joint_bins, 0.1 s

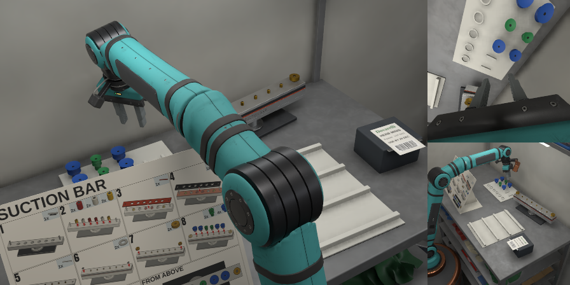R joints 7 16 75 -9 81 54, 836 -134 150, 10 -18 -98, 87 49 0, 40. Base. Camera -123 393 849, 63 -51 -59, -65 -76 -4

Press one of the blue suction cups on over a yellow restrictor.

128 129 129 132 129 133 93 128 128 128
